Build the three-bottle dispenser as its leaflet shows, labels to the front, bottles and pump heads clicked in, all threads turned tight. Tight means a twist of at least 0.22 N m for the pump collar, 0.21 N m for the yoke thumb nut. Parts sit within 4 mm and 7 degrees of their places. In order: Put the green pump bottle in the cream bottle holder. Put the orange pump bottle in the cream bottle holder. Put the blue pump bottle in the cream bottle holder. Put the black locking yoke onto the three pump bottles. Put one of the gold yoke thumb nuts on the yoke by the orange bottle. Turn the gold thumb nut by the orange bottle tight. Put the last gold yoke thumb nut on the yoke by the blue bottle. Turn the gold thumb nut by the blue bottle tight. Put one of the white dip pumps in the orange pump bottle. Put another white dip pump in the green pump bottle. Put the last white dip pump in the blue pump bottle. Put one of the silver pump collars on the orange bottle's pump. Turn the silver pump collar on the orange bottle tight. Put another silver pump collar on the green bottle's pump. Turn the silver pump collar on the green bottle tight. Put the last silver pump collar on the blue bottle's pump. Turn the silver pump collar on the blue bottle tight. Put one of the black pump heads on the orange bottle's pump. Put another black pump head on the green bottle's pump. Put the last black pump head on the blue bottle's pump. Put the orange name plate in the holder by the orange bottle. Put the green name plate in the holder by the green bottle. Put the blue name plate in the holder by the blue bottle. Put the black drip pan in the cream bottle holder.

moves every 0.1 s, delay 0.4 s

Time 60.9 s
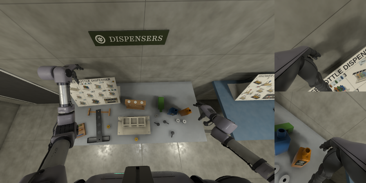C569 R625689278500600500497500600096t515488623i526605624m505606625r484606622l460602603e639594188 L393650341500600500503500400096t515512623i526395624m505394625r484394622l460398603e409633243

hold
R494494506500499499500 L501500491499500501500
R485485516500497499500 L501500478498499502500
R476476523500494498500 L503502466497500505500
R471471524500490498500 L505505460496504509500
R468468524502490500500 L508509456497508512500
R468468524505493503500 L509511455497510513500
R468467524507496506500 L508516455497510511500
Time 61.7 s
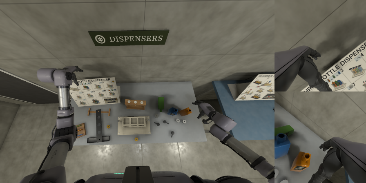C569 R621685282501600500494500600096t515488623i526605624m505606625r484606622l460602603e639595189 L393650334497600499503499400096t515512623i526395624m505394625r484394622l460398603e408635240

R471467523509498507500 L507521458496507506500
R475468522510498506500 L506525461493505501500
R479470520510497503500 L505527464489505497500
R486478514508497501500 L504524468487506496500
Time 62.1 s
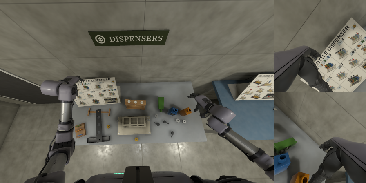C569 R607671293499600505482495598096t515488623i526605624m505606625r484606622l460602603e640595195 L396654315479598496493494400096t515512623i526395624m505394625r484394622l460398603e406640223

R494490506 L504521470487508497500
R499498501 L504514478491507498500
L502506490
hold
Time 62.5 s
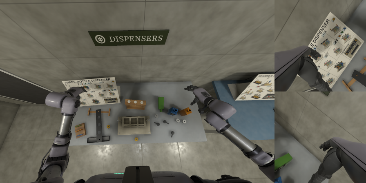C569 R597657303492598518479481596096t515488623i526605624m505606625r484606622l460602603e639599197 L399665299478597486484483403096t515512623i526395624m505394625r484394622l460398603e402640206

hold
hold
L500500500499500500500
Rr501490501l501498501
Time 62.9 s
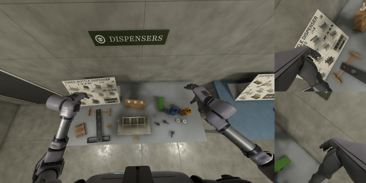C569 R596656303492598520478479595096t515488623i526605624m505606625r484606622l460602603e638600197 L400670291478595478476473407096t515512623i526395624m505394625r484394622l460398603e398637201

Rr504458494l505476507
Rr505437467l511447495
Rr504449447l512440467
Rr501477457l507461454
Rr500496479l502489466
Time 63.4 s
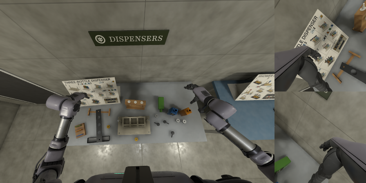C569 R596656303492598520478479595096t515488623i526605624m505606625r484604622l460601603e638600197 L400670291478595477476472407096t515512623i526395624m505394625r484394622l460398603e398638202

Rr500499493l499501485
Rr500500495l500501494
R496506499499494499500t500503501i500497501m500496500l500500496
R487516497498486498500t500507501i499493501m500493500r500501498
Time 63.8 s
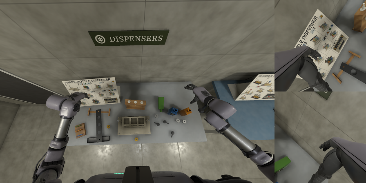C569 R596656303492598520478479595096t515488623i526605624m505606625r489540575l473537577e638600197 L400670291478595477476472407096t515512623i526395624m505394625r484394622l460398603e398638202

R478524496497478498500t500510501i499490501m500490500l500500499 L499500500
R471530495496471497500t500511501i499490500m500489500
R469532494495467496500t500510500i499490500m500489500
R463538493495462495500t500505501i500499500m500498500
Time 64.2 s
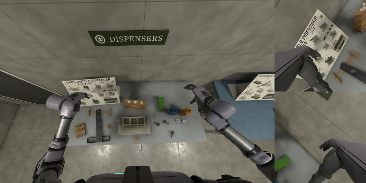C569 R596656303492598520477479595096t515488623i526605624m505606625r489539567l473537561e637602196 L400670291478595477476472407096t515512623i526395624m505394625r484394622l460398603e398638202

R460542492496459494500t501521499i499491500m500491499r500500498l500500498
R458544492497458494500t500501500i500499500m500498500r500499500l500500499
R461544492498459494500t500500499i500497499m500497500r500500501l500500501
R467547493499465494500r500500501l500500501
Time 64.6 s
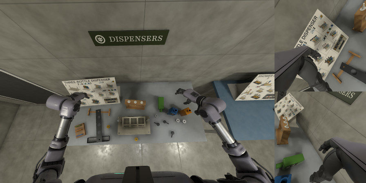C569 R584670301490599510440487579076t515501625i525592626m505592625r489540566l473537560e622625199 L400670291478595477476472407096t515512623i526395624m505394625r484394622l460398603e398638202

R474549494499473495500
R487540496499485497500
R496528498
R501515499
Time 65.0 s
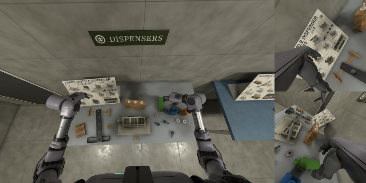C569 R569686297494600502408494538061t515511625i524587626m505587625r489540565l473537559e593646212 L400670291478595477476472407096t515512623i526395624m505394625r484394622l460398603e398638202

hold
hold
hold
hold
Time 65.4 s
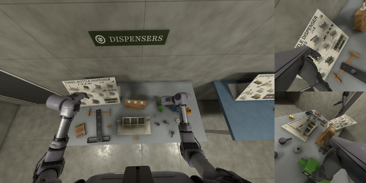C569 R560704295499600500400499505066t515507624i524587625m505588625r489540566l473537560e577651218 L400670291478595477476472407096t515512623i526395624m505394625r484394622l460398603e398638202

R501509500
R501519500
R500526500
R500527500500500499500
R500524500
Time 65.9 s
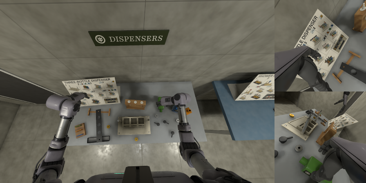C569 R560706295500600500400500505066t515507624i524587625m505588625r489540566l473537560e576651218 L400670291478595477476472407096t515512623i526395624m505394625r484394622l460398603e398638202

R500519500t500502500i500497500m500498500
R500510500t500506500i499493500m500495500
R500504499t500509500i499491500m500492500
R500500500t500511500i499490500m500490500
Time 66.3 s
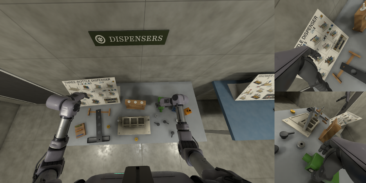C569 R560716295500600500400500506066t515507624i524587625m505588625r489540566l473537560e574651220 L400670291478595477476472407096t515512623i526395624m505394625r484394622l460398603e398638202

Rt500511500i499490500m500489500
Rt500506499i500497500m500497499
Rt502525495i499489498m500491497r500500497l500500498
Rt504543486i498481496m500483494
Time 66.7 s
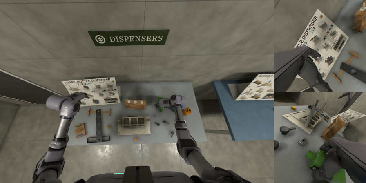C569 R560721295500600500400500506058t515510624i524582625m505584625r489540566l473537560e573651221 L400670291478595477476472407096t515512623i526395624m505394625r484394622l460398603e398638202

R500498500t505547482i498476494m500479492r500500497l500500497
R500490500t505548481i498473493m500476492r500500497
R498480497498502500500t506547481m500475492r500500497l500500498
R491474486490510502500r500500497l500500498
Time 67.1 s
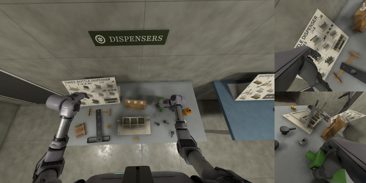C569 R560721295500600500400500506047t515515624i523578625m505578625r489540566l473537559e573651221 L400670291478595477476472407096t515512623i526395624m505394625r484394622l460398603e398638202

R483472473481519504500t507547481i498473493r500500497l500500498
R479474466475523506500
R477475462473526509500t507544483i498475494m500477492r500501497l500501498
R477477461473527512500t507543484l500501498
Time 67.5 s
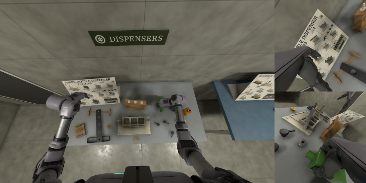C569 R560719295500600499400500506045t514517624i523577625m505578625r489540562l473537556e573651220 L400670291478595477476472407096t515512623i526395624m505394625r484394622l460398603e398638202

R478478460475527514500t506542485i498476494m500479493l500501498
R478478459476527517500t506541486i498477495r500501499l500501498
R478478458478527520500t505540486r500502499
R479479458480527521500
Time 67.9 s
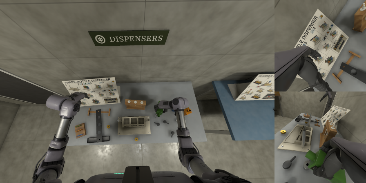C569 R551705280487594468408500538045t514517624i523577625m505578625r489540558l473538554e575652209 L400670291478595477476472407096t515512623i526395624m505394625r484394622l460398603e398638202

R482482462483524521500
R486486471488519517500t505539487m500480494l500501500
R490491480493513512500
R495496491497507506500i498478495
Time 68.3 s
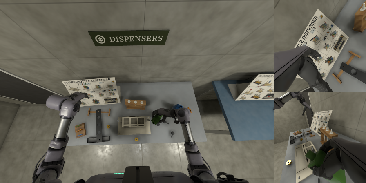C569 R540695262450572451430500571046t515517624i523577625m505578625r488542556l473539551e584648190 L400670291479595477476472407096t515512623i526395624m505394625r484394622l460398603e398638202

R499499498
hold
hold
B499500500
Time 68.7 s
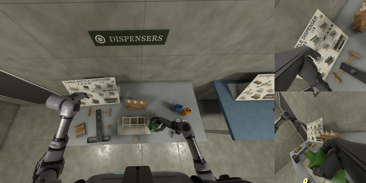C569 R532688249423547458452500588046t515517624i523577625m505577625r488543556l472540551e591639172 L400670291478595477476472407096t515512623i526395624m505394625r484394622l460398603e398638202

B493504500
B481512500
B469520500
B458526500
B451529500
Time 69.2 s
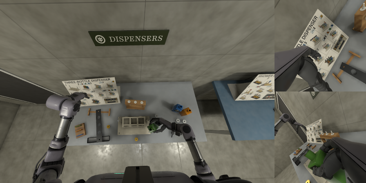C569 R532687248421546459454500589046t515517624i523577625m505577625r488543556l472540551e591639171 L400670291478595477476472407096t515512623i526395624m505394625r484394622l460398603e398638202

B449530500
B453528500
B459525500
B470519500
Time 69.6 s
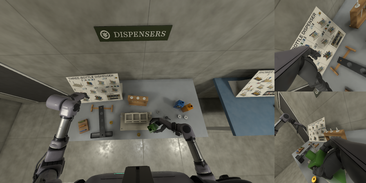C569 R532687249421546459454500589046t515517624i523577625m505577625r488543556l472540551e591639171 L400670291478595477476472407096t515512623i526395624m505394625r484394622l460398603e398638202

B482511500
hold
hold
hold
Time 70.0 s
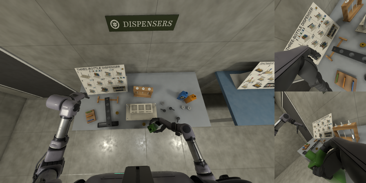C569 R532687248421546459454500589046t515517624i523577625m505577625r488543556l472540551e591639171 L400670291478595477476472407096t515512623i526395624m505394625r484394622l460398603e398637202

hold
hold
hold
R494505513497507507500
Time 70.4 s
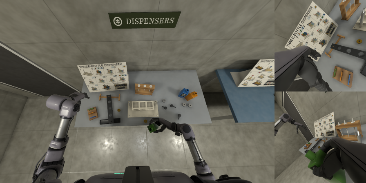C569 R532687248421546459454500589046t515517624i523577625m505577625r488543556l472540551e591639171 L400670291478595477476472407096t515512623i526395624m505394625r484394622l460398603e398638202

R487510527494514514500
R482512542494517517500
R482513552495517517500
R484511558496515515500
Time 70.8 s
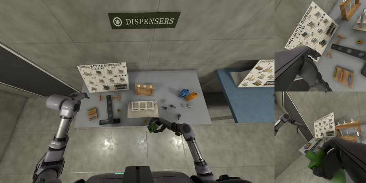C569 R532687248421546459454500589046t515517624i523577625m505577625r488543556l472540551e591639171 L400670291478595477476472407096t515512623i526395624m505394625r484394622l460398603e398638202

R487509559497513513500
R488508560498512511500
R490507555499510509500
R492505543500507507500
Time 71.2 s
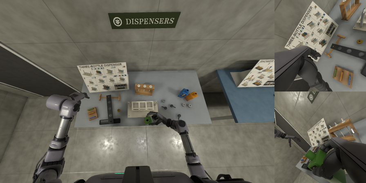C569 R525691265406523476475500597046t515517624i523577625m505577625r488543556l472540551e581646181 L400670291478595477476472407096t515512623i526395624m505394625r484394622l460398603e398638202

R494503530500505504500
R497502515
R499501504499501500500
hold
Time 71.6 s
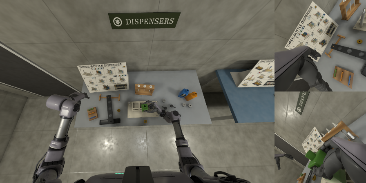C569 R519694291400504492492500600046t515517624i523577625m505577625r488543556l472540551e572652201 L400670291478595477476472407096t515512623i526395624m505394625r484394622l460398603e398638202

hold
R500502500501500501500
R500504501
R500507501501500501500
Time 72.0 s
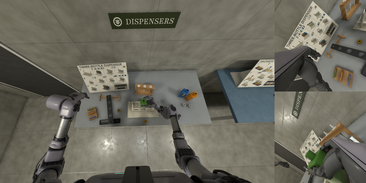C569 R518695299400500496496500600046t515517624i523577625m505577625r488543556l472540551e569653209 L400670291478595477476472407096t515512623i526395624m505394625r484394622l460398603e398638202

R500511500
R500513500
R500513500
R501513499
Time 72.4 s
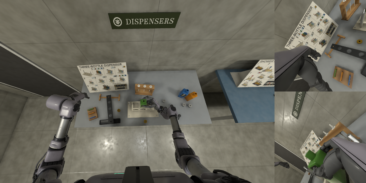C569 R518696299400499496496500600046t515517624i523577625m505577625r488543556l472540551e569653210 L400670291478595477476472407096t515512623i526395624m505394625r484394622l460398603e398638202

R501512498
R501510498
R501510497
R502514494t504540487i498477495
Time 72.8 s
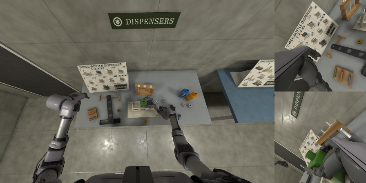C569 R518701299400499497497499600046t515517624i523577625m505577625r488543556l472540551e569652215 L400670291478595477476472407096t515512623i526395624m505394625r484394622l460398603e398638202

R502517493t502541486
R502516492t501542485i498476494m500479493
R503512493
R502505495
